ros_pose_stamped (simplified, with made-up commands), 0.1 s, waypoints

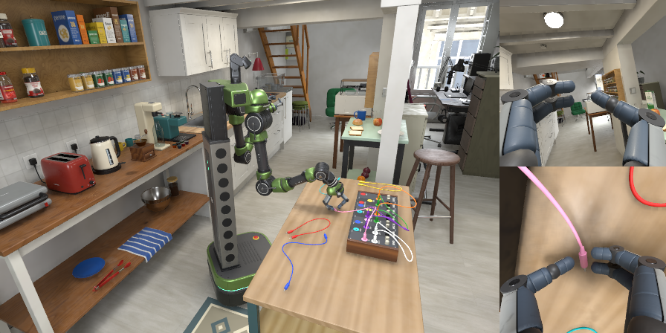R 399 -511 16, 2 -10 -99, -97 25 -4, 21, tips 0 -20 130, 12 19 131, -12 18 131. L 497 473 450, 69 52 51, 69 -69 -22, 21, tips 0 20 130, 12 -18 131, -12 -18 131. Base. Camera -446 -1693 877, 28 88 -39, 95 -32 -5
right_pose: {position: {x: 0.3993, y: -0.5111, z: 0.0156}, orientation: {x: 0.609, y: -0.791, z: 0.046, w: 0.026}}
right_gripper: {position: 0.0213}
right_thumb: {thumb_x: 0.0000, thumb_y: -0.0198, thumb_z: 0.1299}
right_index: {index_x: 0.0115, index_y: 0.0191, index_z: 0.1306}
right_middle: {middle_x: -0.0115, middle_y: 0.0182, middle_z: 0.1309}
left_pose: {position: {x: 0.4970, y: 0.4734, z: 0.4496}, orientation: {x: -0.487, y: -0.096, z: -0.781, w: 0.379}}
left_gripper: {position: 0.0209}
left_thumb: {thumb_x: 0.0000, thumb_y: 0.0197, thumb_z: 0.1295}
left_index: {index_x: 0.0115, index_y: -0.0183, index_z: 0.1307}
left_middle: {middle_x: -0.0115, middle_y: -0.0184, middle_z: 0.1306}
base: {forward: 0.0000, left: 0.0000, turn_left: 0.000}

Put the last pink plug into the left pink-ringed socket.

right_pose: {position: {x: 0.3989, y: -0.5109, z: 0.0082}, orientation: {x: 0.610, y: -0.791, z: 0.046, w: 0.025}}
right_gripper: {position: 0.0216}
right_thumb: {thumb_x: 0.0000, thumb_y: -0.0200, thumb_z: 0.1301}
right_index: {index_x: 0.0115, index_y: 0.0191, index_z: 0.1307}
right_middle: {middle_x: -0.0115, middle_y: 0.0187, middle_z: 0.1306}
left_pose: {position: {x: 0.4972, y: 0.4735, z: 0.4495}, orientation: {x: -0.486, y: -0.096, z: -0.781, w: 0.379}}
left_gripper: {position: 0.0214}
left_thumb: {thumb_x: 0.0000, thumb_y: 0.0196, thumb_z: 0.1296}
left_index: {index_x: 0.0115, index_y: -0.0192, index_z: 0.1310}
left_middle: {middle_x: -0.0115, middle_y: -0.0189, middle_z: 0.1308}
base: {forward: 0.0006, left: 0.0007, turn_left: 0.000}
